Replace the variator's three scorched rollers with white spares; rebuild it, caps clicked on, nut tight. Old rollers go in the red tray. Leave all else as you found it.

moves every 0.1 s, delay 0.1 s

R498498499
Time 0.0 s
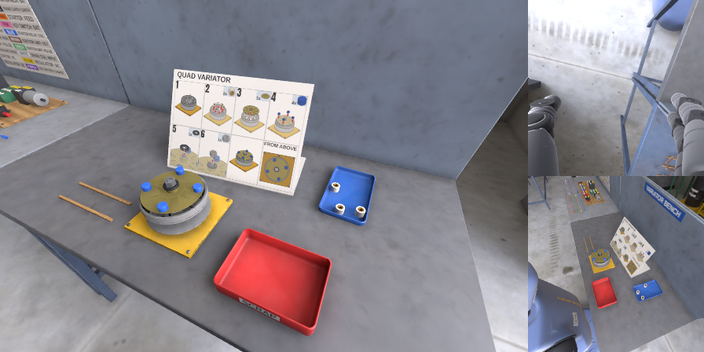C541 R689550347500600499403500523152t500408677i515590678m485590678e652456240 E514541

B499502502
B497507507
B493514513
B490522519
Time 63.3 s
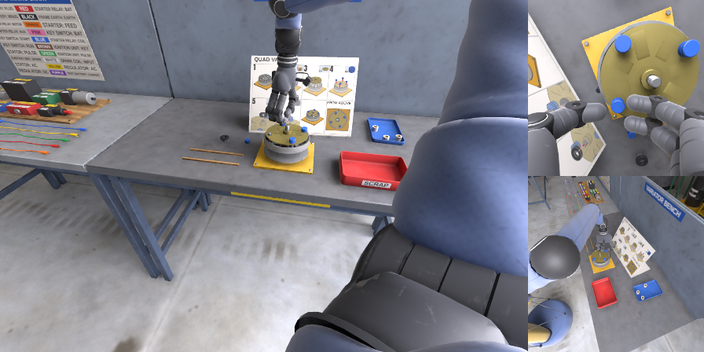C539 R518596441500600500446500416024t500476659i515523660m485522660e598480370 E457539

R499509498
R500511498
R501510499
hold
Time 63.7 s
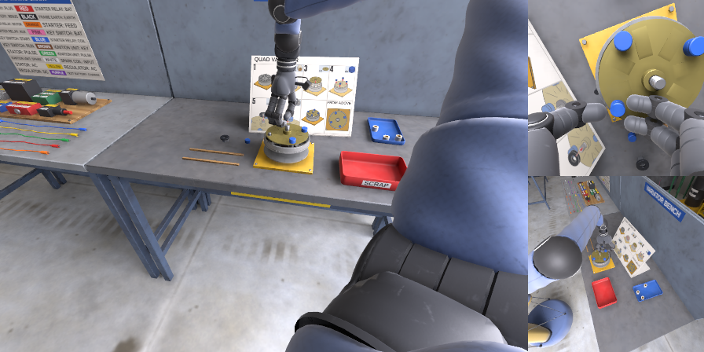C540 R517600441500600500446500416024t500476659i515523660m485522660e598481371 E457539

R500500498
Rm500501500
hold
Ri500496500m500496500
hold
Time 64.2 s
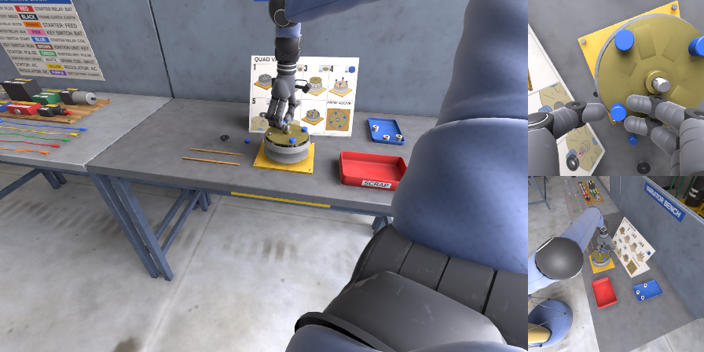C540 R517601441500600500446500416024t500476659i515522660m485522660e598482371 E457539

R499499498i500496500m500495500
Ri500496501m500495501
Ri500496501m500495501
Ri500496500m500495500
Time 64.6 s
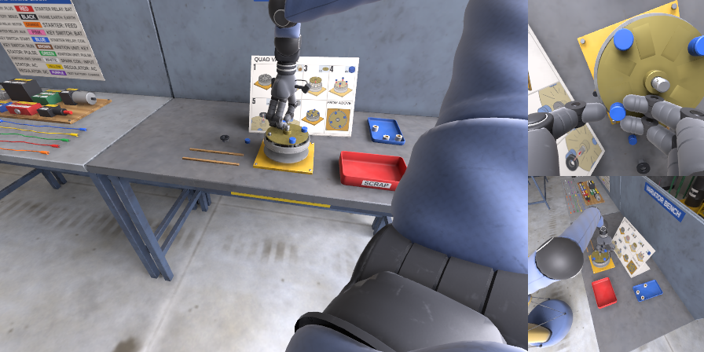C539 R517601441500600500446500416019t500475659i515517660m485516660e598482371 E457539

Ri500495500m500499500
Ri500495500
Rt500504499i500499500m500498499
Rt500510496i500496498m500493497
Rt500515492i500492495m500489494
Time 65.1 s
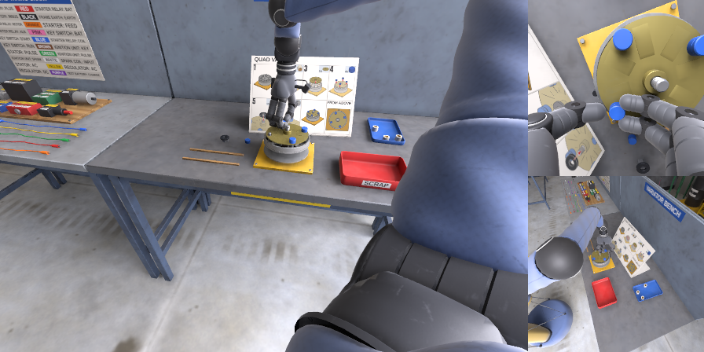C539 R517601441500600500446500416016t500476659i515514660m485515660e598482371 E457539

Rt500516492i500490494m500488494
Rt500517492i500488494m500487494
R500496499
R500493498t500516491
R500491498i500487493m500486493
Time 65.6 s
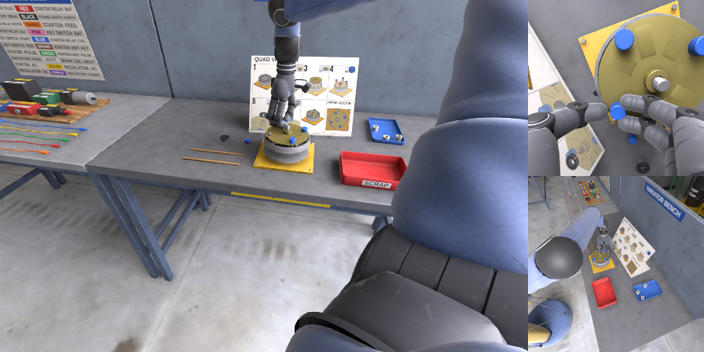C540 R517601441500600500446500416014t500478660i515515661m485514661e598482371 E457539

R500489497t500517490i500487493m500487493
Rt500514493i500486493m500487493
Rt500511496i500488494m500489495
R500499500t500508497i500490495m500491496
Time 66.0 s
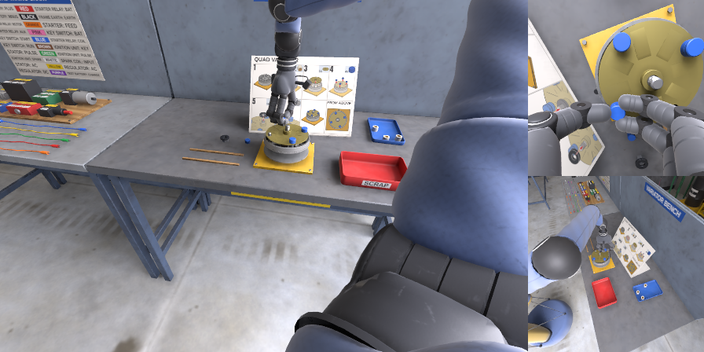C539 R517598441500600500446500416006t500482657i515512660m485511660e598481370 E457539

hold
hold
hold
R500487498t500508497i500491495m500492496
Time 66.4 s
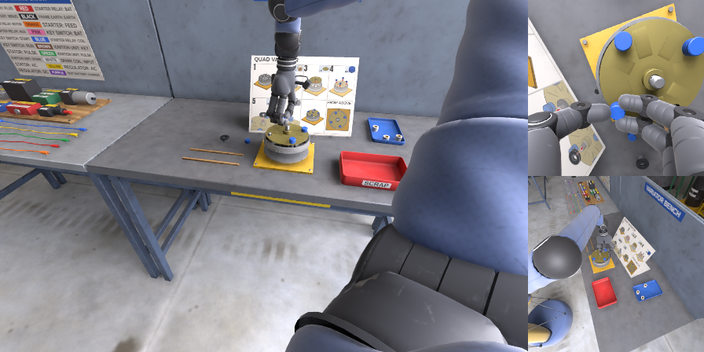C540 R517599441500600500446500416007t500482658i515512660m485511660e598481370 E457539

R503477496t500507497
R515472489t500506497i500492495m500493496
R530475482499500499500t500506497e516484475
R542488476e523487472
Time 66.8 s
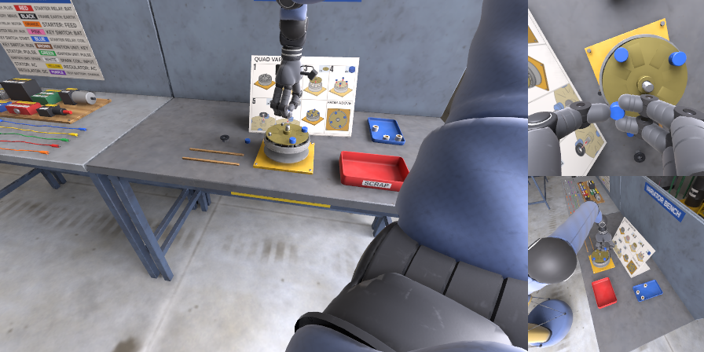C540 R522590438500600500446500416007t500481658i515512660m485511660e601478366 E457539

R547500473499500499500t500508497i500491495
R548512473498500499500m500492496e532503477
R545519475498500498500t500509496m500492495e522498478
R538523478e521504484
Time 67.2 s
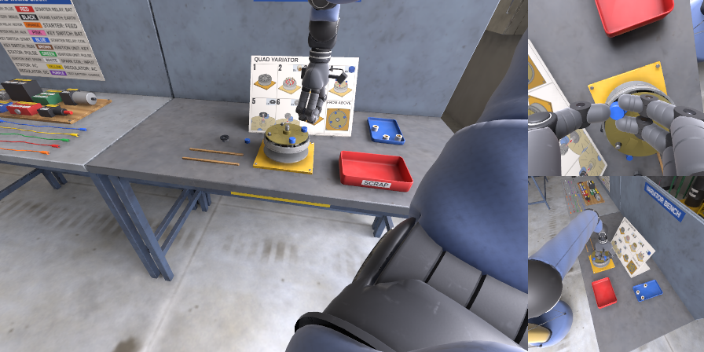C539 R542592428500600498446499416007t500481658i515512660m485510660e615475353 E457539

R532528480e523513490
R526533484499500499500t500507497m500493496e519518498
R520534488t500506498i500492496m500494497
R513535492499500499500t500507497i500492495m500493496
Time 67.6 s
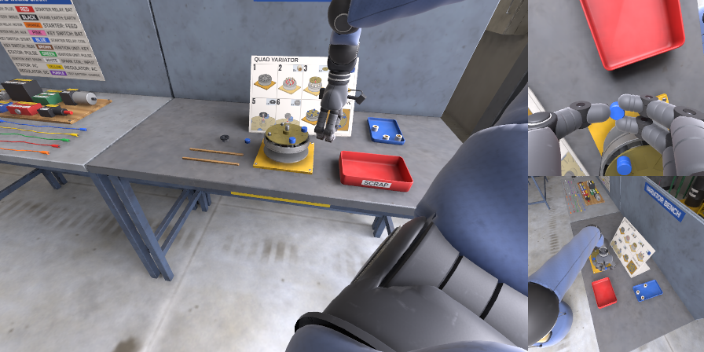C539 R555605421502600497446499416007t500481658i515512660m485510660e625479348 E457539

R508533494t500506498m500494497
R504530496i500493496
R502525497
R500518498i500492495m500493496
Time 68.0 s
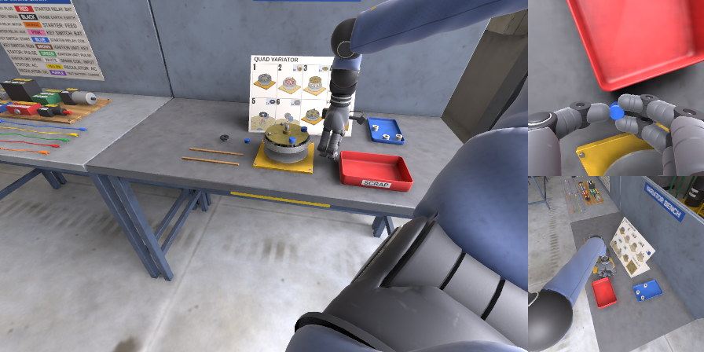C539 R559620419502600496446498416008t500481659i515512660m485510660e629487351 E457539

R500510499t500506498m500494497
R500503498
Rm500494497
Rt500507497m500493496
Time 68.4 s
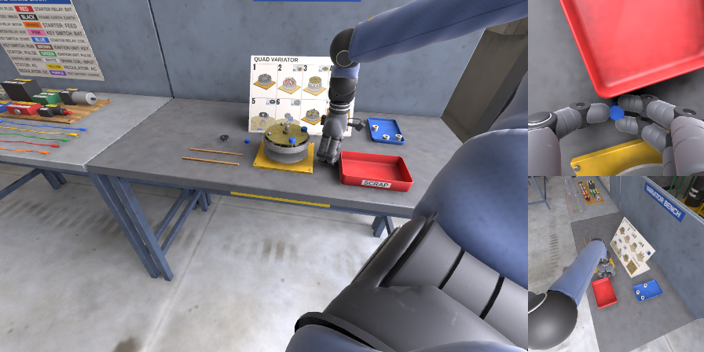C539 R559624419502600497446498416007t500481659i515512660m485510660e629490353 E457539

R500500499t500508497i500491495
Rt500506497i500493496m500494497
Rt500502499i500497499m500498499
R500499499t500499500i500501500m500501500
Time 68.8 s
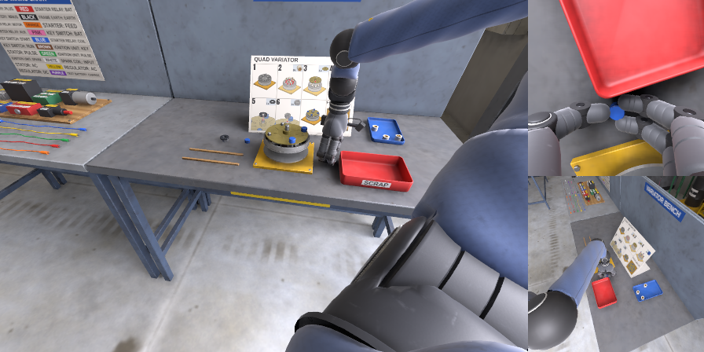C539 R559624419502600497446499416007t500481658i515512660m485510660e629490353 E457539

Rt500498500i500502500m500502500
R500499499t500497500i500503500m500503500
Rt500496500i500504500m500504500
Rt500493500i500510500m500512500
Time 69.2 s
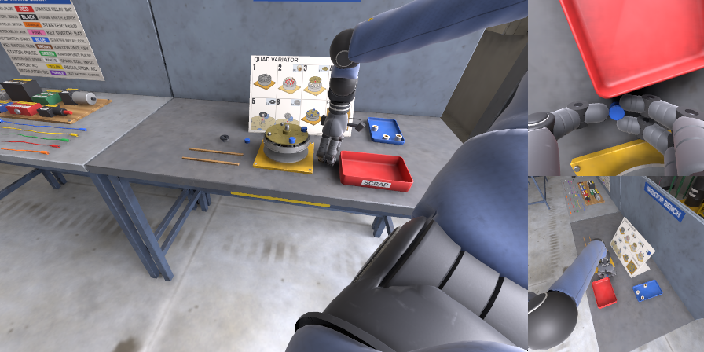C539 R559624419502600497446498416013t500478658i515514660m485513660e629490353 E457539

Rt500496500m500511500
R500496498t500500501i500506500m500507500
R500487498t500502500i500502500
R499475499
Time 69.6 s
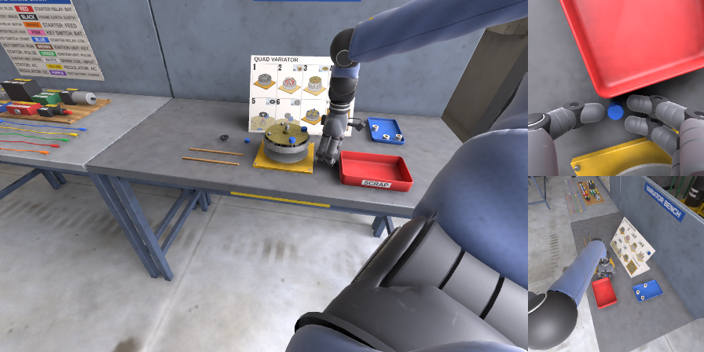C539 R559623419502600497446498416026t500474659i515523660m485523660e629490353 E457539

R496461500
R492452502
R482449506501500500500e484476494
R471452512501500501500e478478502
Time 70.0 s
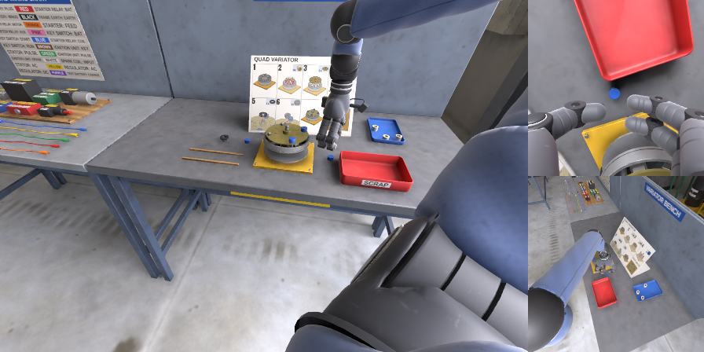C539 R554603421502600498446499416025t500476658i515523660m485523660e625479347 E457539

R460465518501500501500e472485514
R455479520502500502500e470493522
R464496516
R480509508
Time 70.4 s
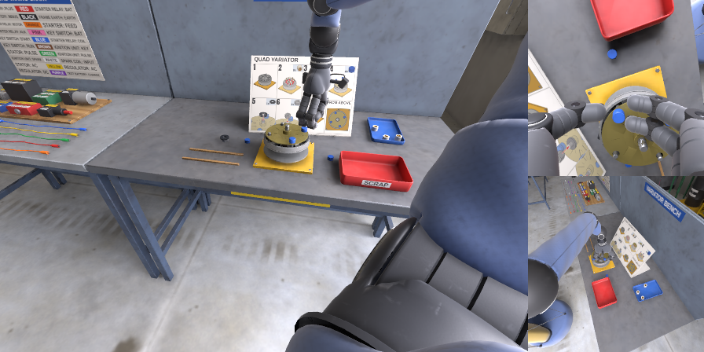C539 R539593428501600500446500416025t500476658i515523660m485523660e615474352 E457539

R492509502
hold
R500498498
hold
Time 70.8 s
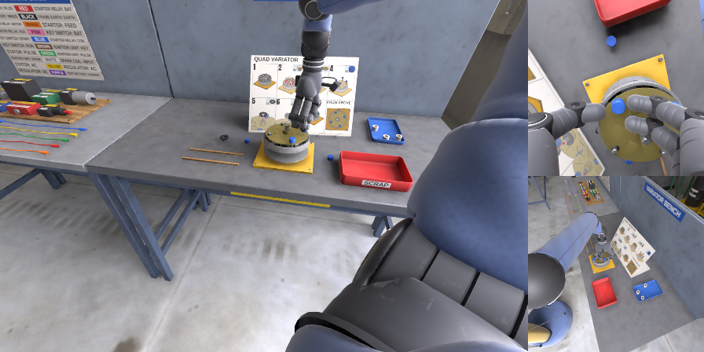C540 R536596429500600500446500416025t500476658i515523660m485523660e612475356 E457539

R499500499
R499504499
R499508498
R499510498
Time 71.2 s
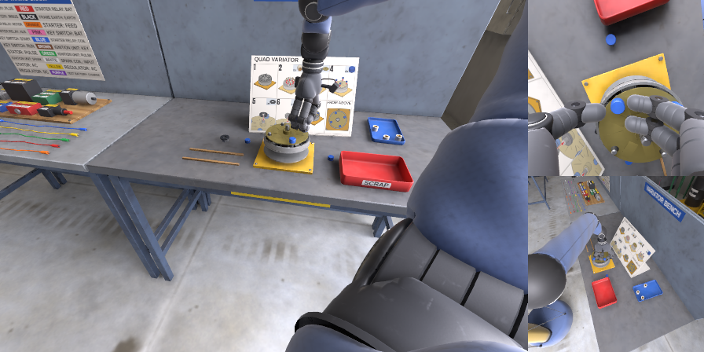C539 R535598429500600500446500416025t500476658i515523660m485523660e612476357 E457539

R499509499
R499504499
R500500498
hold
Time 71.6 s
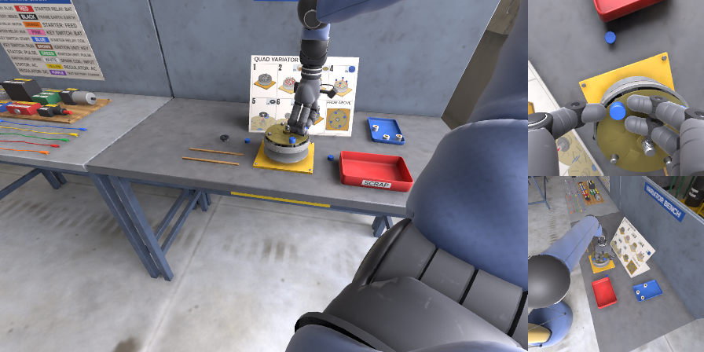C539 R535601429500600500446500416025t500476658i515523660m485523660e612478358 E457539

hold
Rt500504500i500496500m500496500
Rt500505500i500495500m500495500
Rt500505500
Rt500503500i500495500m500495500
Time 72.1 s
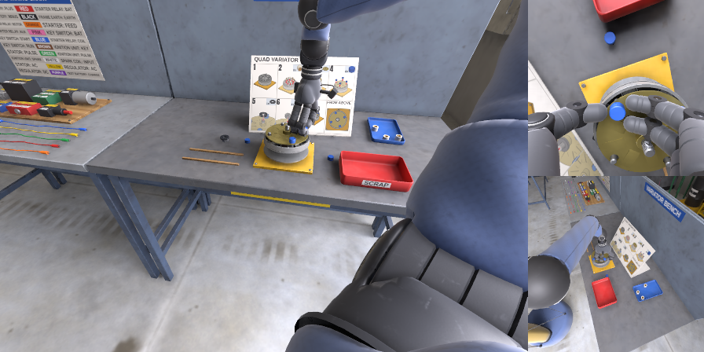C539 R535601429500600500446500416018t500479658i515519660m485519660e612478358 E457539

Rt500503500i500496500m500495500
Rt500498500i500496500
Rt500497500i500496500m500495500
Ri500496500m500501500
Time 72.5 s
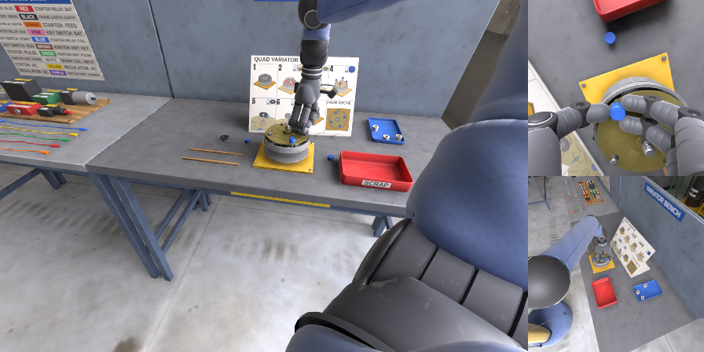C539 R535601429500600500446500416012t500481659i515516660m485515660e612478358 E457539

Rt500503499i500499499m500499499
Rt500510496i500496497m500495497
Rt500514493i500492495m500490495
Rt500510495i500493496m500492496
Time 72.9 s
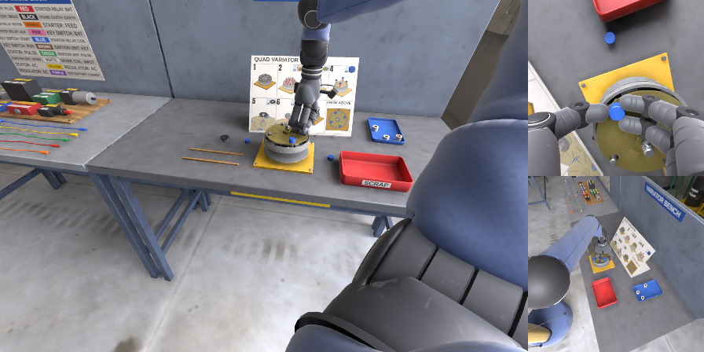C539 R535601429500600500446500416011t500481658i515514659m485515659e612478358 E457539

Rt500509496i500492497
R500495498
R500492498
R500490498501500500500t500509495i500491495m500491495
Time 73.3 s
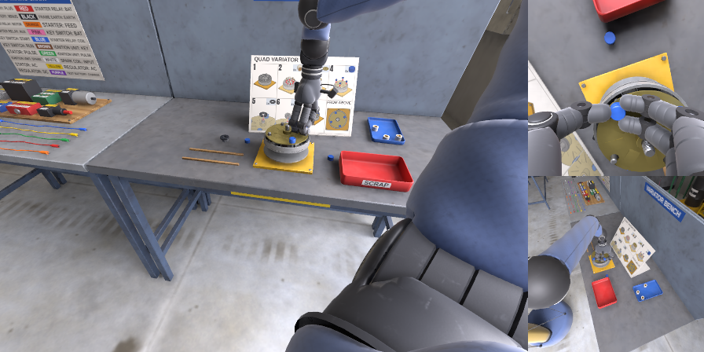C540 R535601429500600500446500416009t500483658i515514660m485514660e612478358 E457539

R500489498t500510495i500490495m500490495
R500494498t500507496i500492495m500491496
hold
hold
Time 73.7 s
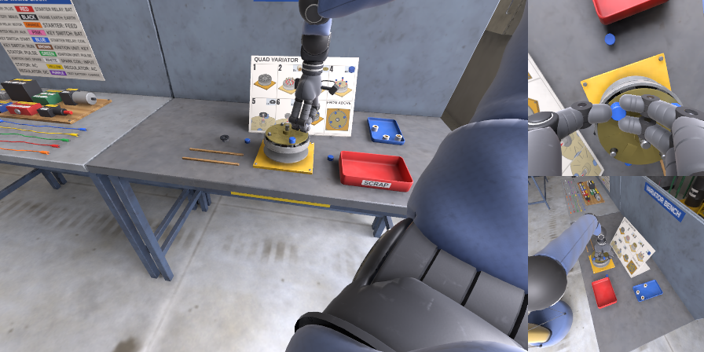C539 R535598429500600500446500416008t500483657i515513660m485514660e613476357 E457539

hold
R502488499
R507480501t500506497i500494496m500493496
R524488507498500501500t500505498m500493497
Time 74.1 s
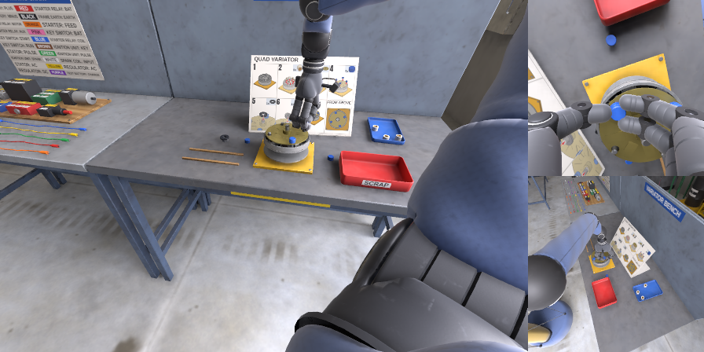C540 R536595429500600500446500416008t500483657i515513660m485514660e613476356 E457539

R541504513496500502500i500494497m500494497
R548517516496500502500
R544522514497500502500t500506497m500493496
R537527511498500501500t500507497i500493496
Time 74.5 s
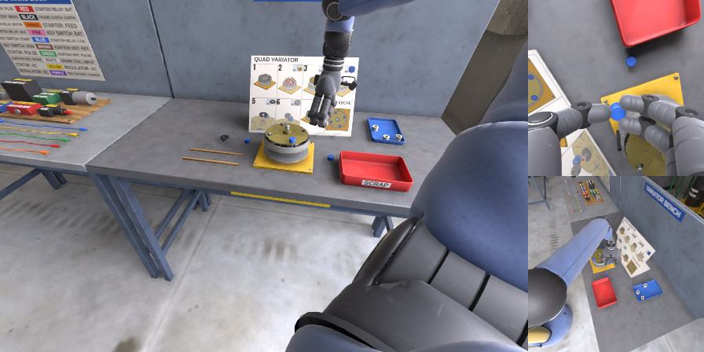C539 R553599436497600495446494416008t500483658i515513660m485514660e619479354 E457539

R529529509499500500500m500492496
R521532506499500500500
R515533504e504519512
R508531501
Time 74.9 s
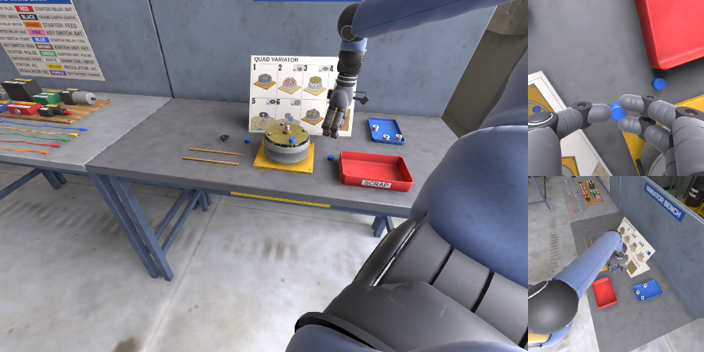C539 R564613440495600492446490416008t500483658i515513660m485514660e624487356 E457539

R503524500
R501517499
R500510499
hold
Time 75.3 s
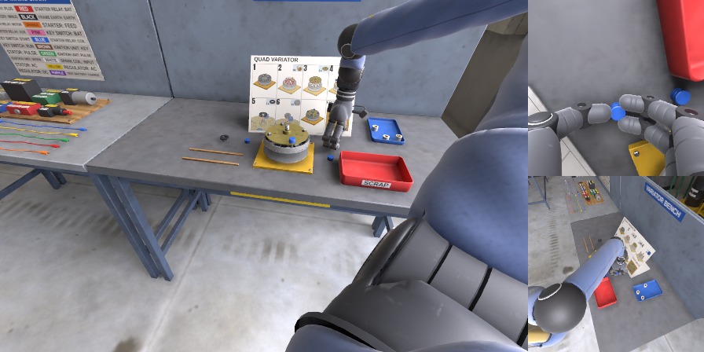C540 R566624440495600492446491416008t500483658i515513660m485514660e625493359 E457539

R500499498
Rt500505498i500494497m500494497
Rt500504499i500495497
Rt500503499i500496498m500495498
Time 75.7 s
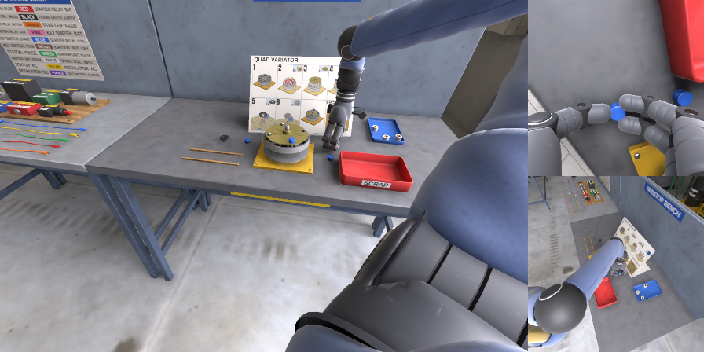C539 R566624440495600492446491416008t500483658i515513659m485514660e625494360 E457539

Rt500501499i500499499m500498499
Rt500499500i500501500m500501500
Rt500498500i500502500m500502500
Rt500497500i500503500m500504500
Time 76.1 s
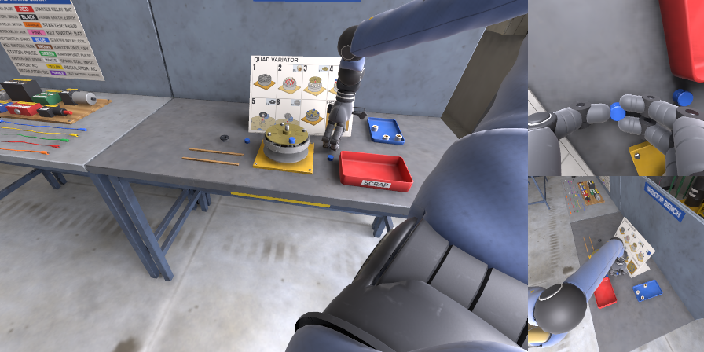C539 R566624440495600492446491416010t500481658i515514660m485515660e625494360 E457539

R499498498t500496500i500505500m500505500
Rt500494500i500508500m500508500
R500497499t500495501m500506500
R500496499t500498501
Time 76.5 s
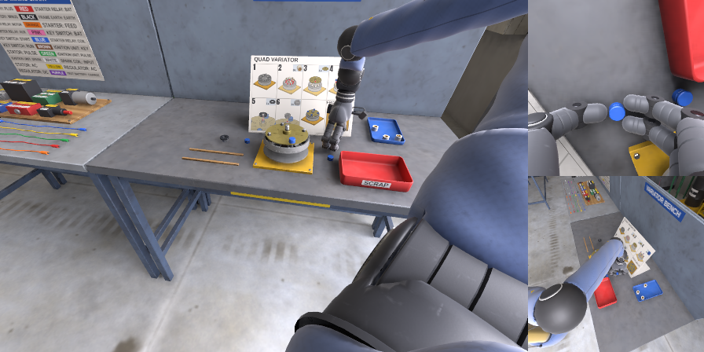C540 R566624440495600492446491416022t500476658i515520659m485521660e625494360 E457539

R500488498i500501501m500501501
R499477498t500501500
R497462496
R493453494m500499500
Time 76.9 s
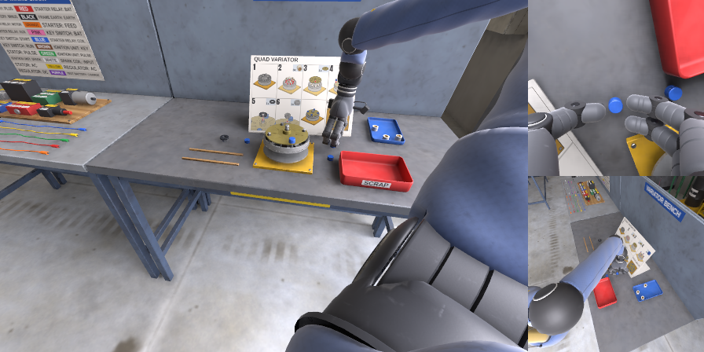C540 R566618440495600493446491416025t500475658i515523660m485523660e625491358 E457539

R485450488
R476454483501500499500
R467464477
R457474471501500499500e490486495
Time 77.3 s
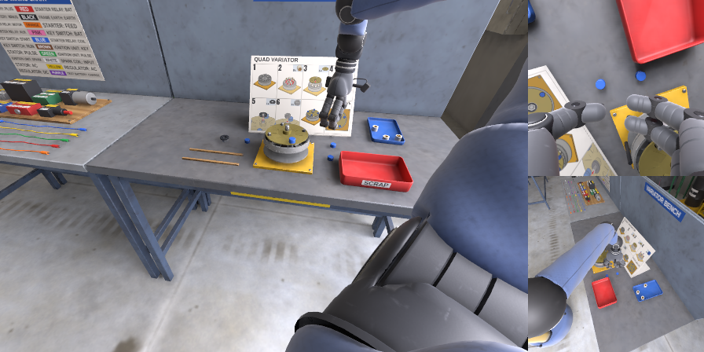C539 R558597435496600494446493416024t500476658i515522660m485522660e623481351 E457539

R451487466502500498500e490491500
R449496464502500498500e490495506
R449499465502500499500e488497509
R452501467502500500500e486497510
